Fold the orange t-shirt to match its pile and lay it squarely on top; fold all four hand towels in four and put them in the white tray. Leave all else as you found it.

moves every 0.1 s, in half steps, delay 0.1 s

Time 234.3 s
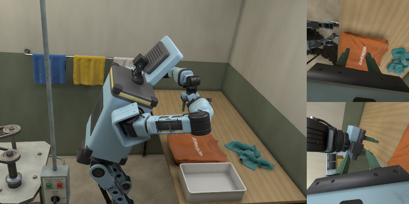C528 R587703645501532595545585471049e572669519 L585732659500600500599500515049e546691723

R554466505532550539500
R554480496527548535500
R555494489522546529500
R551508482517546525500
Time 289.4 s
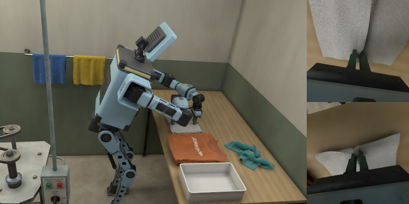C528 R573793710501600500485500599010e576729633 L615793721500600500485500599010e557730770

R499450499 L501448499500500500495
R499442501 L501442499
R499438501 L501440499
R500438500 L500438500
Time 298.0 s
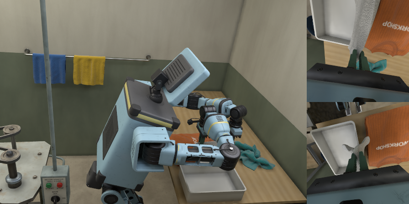C528 R597740576500600501484499599010e607699501 L640740585500600500483500599009e587703637

R497500503 B500493500
B500495500
hold
hold
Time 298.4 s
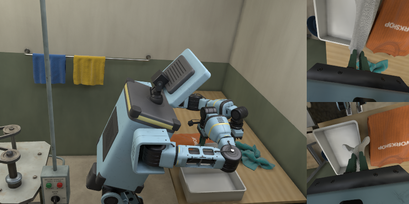C528 R597740574500600501484499599010e608699499 L640740582500600500483500599009e587703635

hold
hold
hold
R500500500 L500500500
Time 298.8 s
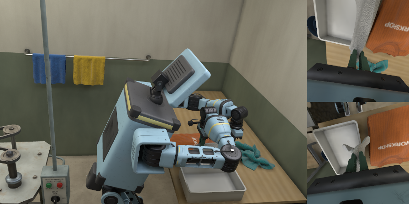C528 R597740575500600501484499599010e608699499 L640740583500600500483500599009e587703635

R500500500 L500500500
hold
hold
hold
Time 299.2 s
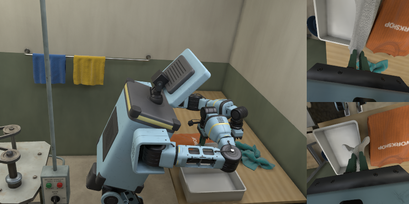C528 R597740575500600501484499599010e608699499 L640740583500600500483500599009e587703635

hold
hold
hold
hold
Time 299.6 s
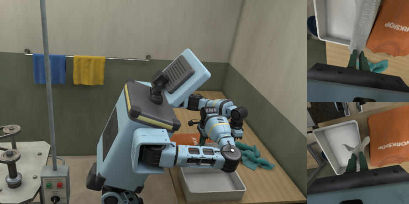C528 R597740575500600501484499599010e608699499 L640740583500600500483500599009e587703635

hold
hold
hold
hold
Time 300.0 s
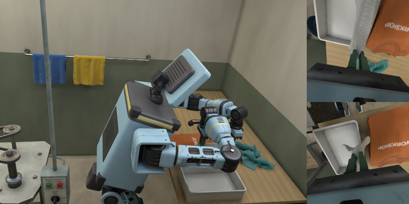C528 R597740575500600501484499599010e608699499 L640740583500600500483500599009e587703635

hold
R497502489496500499500e500490494 L500500489497500500500
R498504476493500499500e500480489 L498502476493500499500
R497504463490500499500e500472480 L498506462489500497500
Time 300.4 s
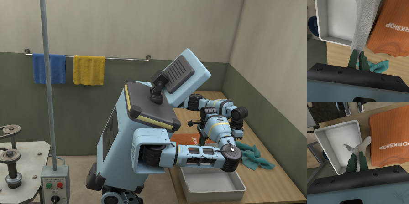C528 R597741572501600498484502599010e608696498 L640740580501600498483502599009e587704634

R495508456486500497500e500476480 L496508455486500497500
R495512451483500497500e498474484 L496510446483500497500
R495514445479500499500e498472482 L496514443479500496500
R495516445477500498500e498476484 L496516443477500498500
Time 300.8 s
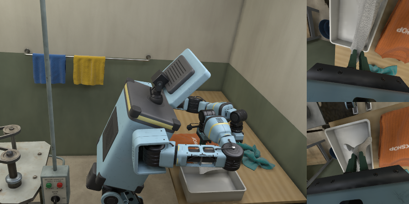C528 R596743562503599486484514598010e607691494 L639743569503599485483515597009e587708631

R496520449479500496500e497474492 L496518446477502498500
R498522453479502496500e496468499 L498520451477502495500
R498522456477502498500e497480503 L498522456477500495500
R498524465477500498500e499486513 L498524462479500496500
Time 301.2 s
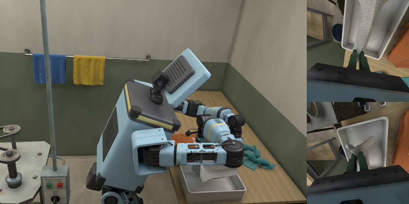C528 R595748551505595470486530594009e607685493 L639747558505595470485531594009e586714630

R498526470479500496500e499482518 L501526467477500498500
R501526476479500496500e499484524 L502526474476500496500
R501526482477500498500e498484534 L502524480476500496500
R501532484477500498500e497488544 L501530484476500496500
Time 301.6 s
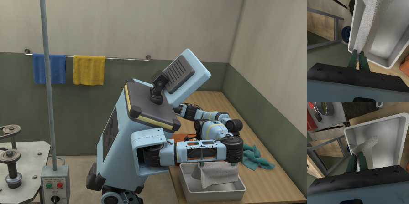C528 R595754546507589455486546588009e606682498 L639753552507589455486546588009e584722632

R503534486477500495500e498500545 L503534486476500496500
R503538489477500495500e499516544 L504538487476500496500
R501540490477500498500e499524544 L501538487477500495500
R501536493480500498500e497514544 L503536491479500496500
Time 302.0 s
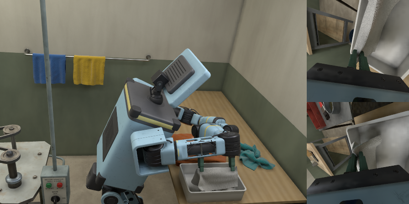C528 R596762543510580440488560579009e606684508 L639761550510580440487560579009e580732634

R500534494483500497500e494504544 L501534493482500496500
R500526497487500496500e494500535 L501526496486500497500
R500520497490500499500 L500520497490500499500
R499512499
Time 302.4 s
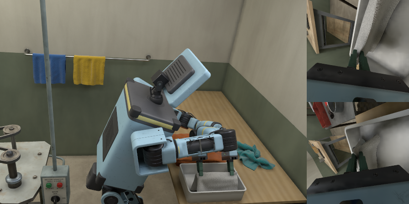C528 R596768542511573432489568572009e605686516 L639768549511573432488569572009e576738635

L500504500499500499500
L500500500499500499500
L500500500
R500500500
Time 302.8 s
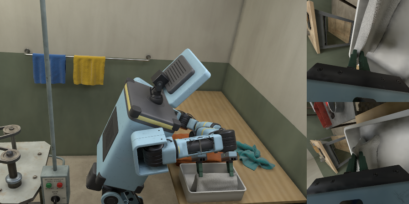C528 R596768542511573432489569572009e605687516 L639768549511572432489569571009e576739636

hold
hold
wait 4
R500496494 L501496496
R501494490 L501494490
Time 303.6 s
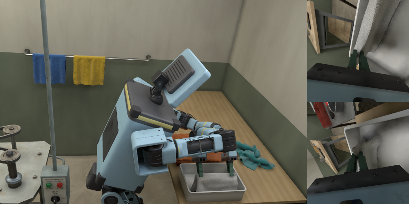C528 R596768542511573432489569572009e605687516 L640768548511572432489569571009e576739635

R501492484 L504492484
R502492480 L504492482
R504490476 L504490479
R502492474 L505492474
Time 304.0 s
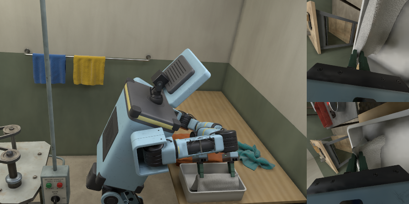C528 R597766538511573432489569572009e606685512 L640766545511572432488569571009e577738632

R504496473 L504494470
R504500470 L505498469
R505502469 L505500469
R505502469 L507502470
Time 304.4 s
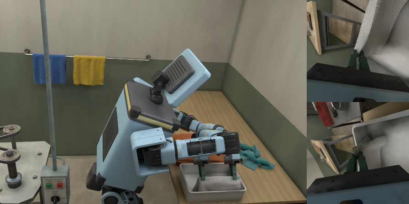C528 R598766531511573432489569572009e606683506 L641765538511572432488569571009e579736626

R504504476 L504504476
R501506484 L503506483
R500512494 L503512494
R500516503 L500516503
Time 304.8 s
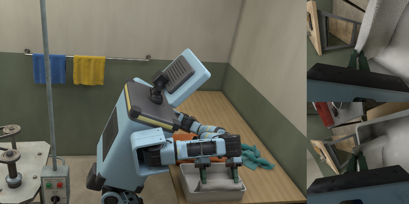C528 R598767527511573432489569572009e607684503 L642767534511572432489569571009e579736622

R499516507 L499518507
R499514510 L499514510
R496510516 L499510516
R496508521e498504526 L498508523
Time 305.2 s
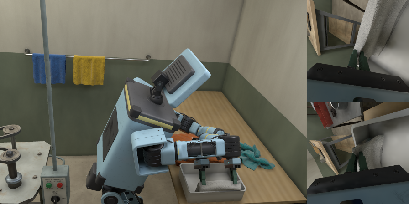C528 R598771530511573432489569572009e607687506 L642770536511572432488569571009e578738624

R496506527 L496506527
R495504531 L495504531
R494504533 L495504531
R493506530 L495506531
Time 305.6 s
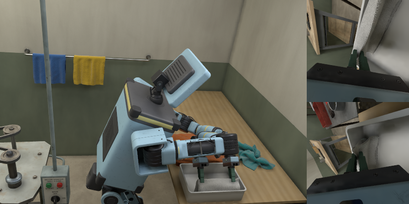C528 R597772536511573432489569572009e606688512 L640771543511572432489569571009e576740630

R495508528 L496508530
R495508528501500501500 L496510527501500501500e496500524
R495510526503500500500 L496510524503500500500
R496512521503500500500 L498512523503500500500
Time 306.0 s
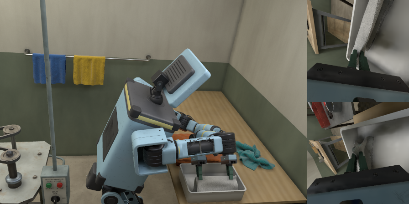C528 R596773542511573433489568572009e605690517 L640773549511573433488568572009e575740635

R496512518503500500500 L496514518
R497510517503500500500 L497510517503500500500
R497508514 L500508514
R497506509501500501500 L500506508
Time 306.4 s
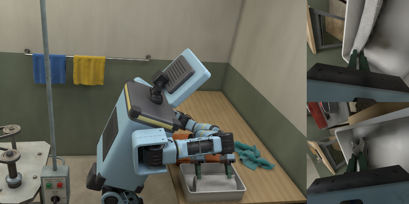C528 R596776546511574434489567573009e605693520 L639775553511574434489567573009e574741637

R499504504 L499504504
hold
hold
hold
R500490497 L501490499
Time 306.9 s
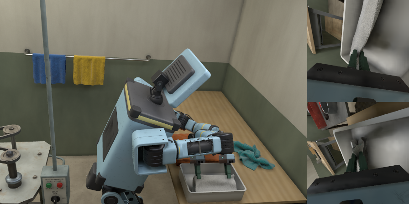C528 R596776546511575434489567574009e605693520 L639776553511574434488567573009e574742638

R500478494497500500500 L501478496497500500500
R501466490496500499500 L501466490
R501462487496500499500 L503462486494500500500
R503460483494500500500 L504458482493500499500
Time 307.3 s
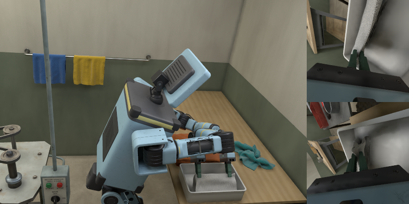C528 R596771545511573433489568573009e605689518 L639771552511573433488568572009e575740637

R504464476493500499500e498470490 L504462479493500499500
R504470473493500499500 L505468474493500499500
R505476472493502499500 L505476472493500499500
R504482467492502500500 L504482467493500499500
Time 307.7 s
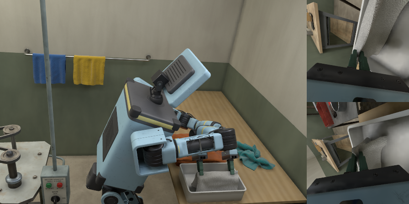C528 R596764540512571430489571570009e605684515 L640763547511570429489572569009e577738634

R505484463493500499500 L505484463493500499500
R506488462493500499500 L508488460493498499500
R508490460493500499500 L508490460493498499500
R505494466494500500500 L505494466494500497500
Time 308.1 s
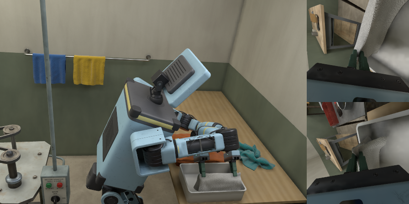C528 R598761532512567427490574566009e605681509 L641760539512566426489575565009e578737628

R504498473496500499500 L505496474496500499500
R503500486 L503498486
hold
hold
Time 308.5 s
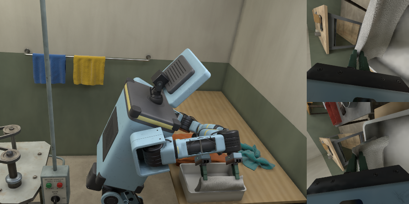C528 R598760527512565425490576564009e606681507 L642760534512565425489576564008e578737625

hold
hold
hold
hold
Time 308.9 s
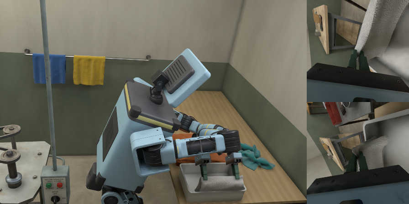C528 R598760527512565425490576564009e606681507 L642760534512565425489576564008e578737625

hold
hold
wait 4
R500498500 L500498500
R500490500501500501500 L500490500500500500500
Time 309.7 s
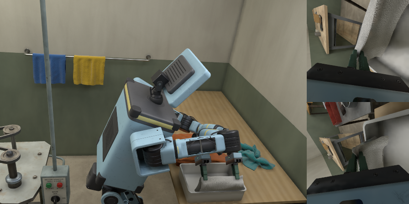C528 R598760527512565425490576564009e606681507 L642760534512565425489576564008e578737625

R499480499 L500482500503500500500
R500472497504500501500 L501472499506500500500
R500468497506500500500e494466480 L501466496506500500500
R500464492507500501500e488452480 L501464493507500501500
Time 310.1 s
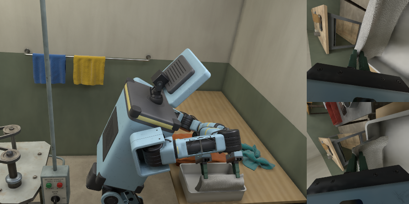C528 R599756527512567427490574566009e605676503 L642755534512567427489574566008e580733625

R500462489507500501500e484444479 L501462490507500501500
R501464487509502503500e485454472 L501464487510500501500
R503468483509502503500 L503468483510500501500e515460481
R502474474509500503500 L504476476509500503500
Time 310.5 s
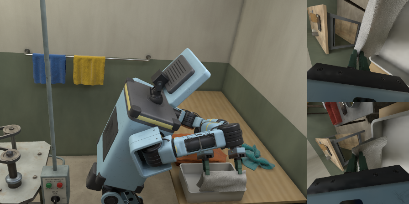C528 R599748525511572431489570571009e602666497 L642747531511571431489570570008e583726621

R506474467508500500500 L508474469508500500500
R506482462507500501500 L506482462508500500500
R505486457507500501500 L508486457508500500500
R505500457 L508498457
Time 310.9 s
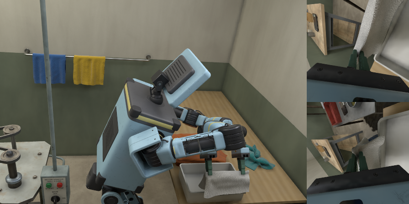C528 R600743517511576436489565575009e599663484 L643743524510575435488566574008e585718611

R506512462501500501500 L508512460503498500500
R505528469501500501500 L507526470
R504536479 L504534479
R501538496497500500500 L501538496496500499500
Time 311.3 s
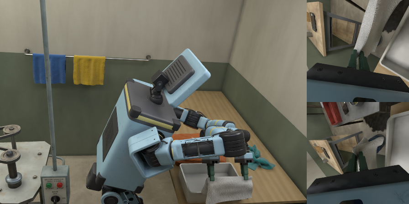C528 R601747509511577437488564576009e599666478 L645746517510577436487564575008e584717603

R497536514493500499500 L499538513493500499500
R496534527491500497500 L496534527491500497500
R494532533493500499500 L496530533491500497500
R494526535494500500500 L495526534494500500500
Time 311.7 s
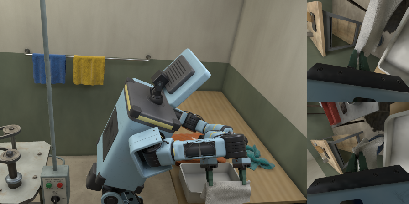C528 R601755513511573433489568572009e603672488 L644754520512573433488568572008e582726610

R492518537 L494520535496502501500
R492512540497500500500e505510549 L494514541497502500500e497520547
R492512543497500500500e504510554 L494510544496500499500e495520551
R492510545497500500500 L492510545
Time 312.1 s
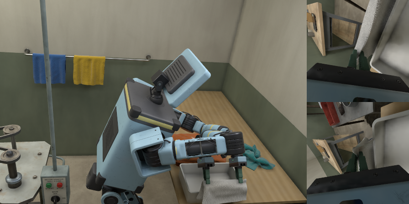C528 R599758521511571431489570571009e605675499 L643758528511571431489570570008e581731619

R492510545497500500500 L494512544497500500500
R492514543 L494514541497500500500
R494516541 L494516541
R494518541 L494516541
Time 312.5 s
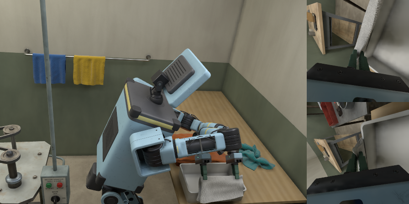C528 R598761531511570430489571569009e605679509 L641761537512570429489572569008e579736628

R494518541 L494518541
R492520540 L494522541
R492522540 L495522540
R494522538 L495522537501500501500
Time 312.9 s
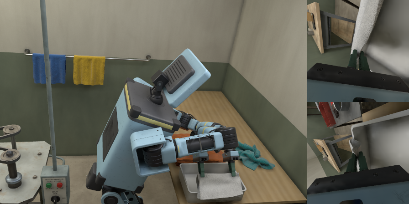C528 R597765539511570430489571569009e604684517 L640765546512570429489572569008e576739635

R494524535503500500500 L495522537
R495522531504500501500 L496522533503500500500
R493520527504500501500 L496522527504500501500
R496516521 L498516520
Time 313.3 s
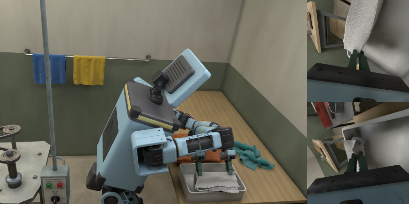C528 R596770547511572431489570571009e603689523 L639770554512571431489570570008e574741640

R497514514503500500500 L497512514
R497508509 L500506508
L500504503
hold
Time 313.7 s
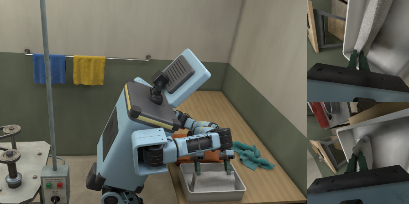C528 R595772550511573432489569572009e603690525 L638772556511572431488570571008e573742641

hold
hold
R499504507501500501500 L500504506503500500500
R497510514504500501500e497500509 L500510514506500500500
R495516520510500501500 L498516523510500501500
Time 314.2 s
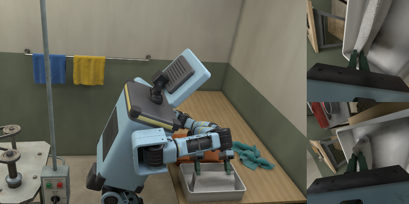C528 R595773551511573433489568572009e603690525 L638773557511573432488569572008e573742642

R496518524511500503500 L495518526511500503500e500490514
R495520526514500503500 L498520526513500501500
R495522526514500503500 L498522526516500501500
R495524523517500503500 L498524523517500503500
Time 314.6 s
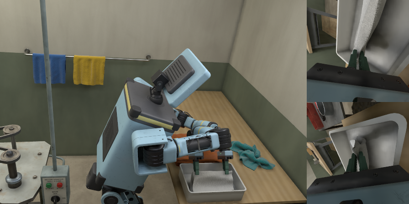C528 R594777556510579439488561578009e603693526 L637777563510578439488562577008e573741644

R496520521518500504500 L498520520517500503500
R495518517516500504500 L497520517517500503500
R495518514516500504500 L499518516517500503500
R496518513517500503500 L500518511516500501500
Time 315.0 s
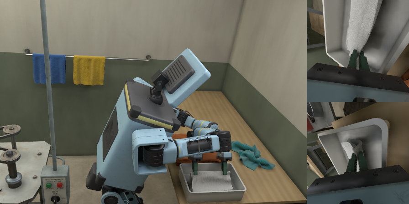C528 R593782560509585449487552584008e603695524 L636782567508585449486552584008e574739644

R497518511517500503500 L500518511516500501500
R497520509516500504500 L500520508517500503500
R497520506516500504500 L500520506517498503500
R499520501516500504500 L501520501514498503500
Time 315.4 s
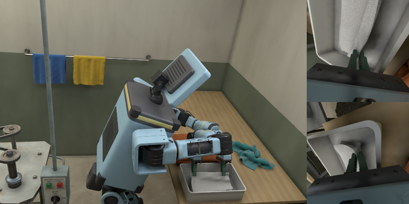C528 R593786562507591459486542590008e605697520 L636786569506591459486541590008e575738641

R497518500514502503500 L501516499513500501500
R499516499511502503500 L503514500511500500500
R499512499509500503500 L501510499508500500500
hold
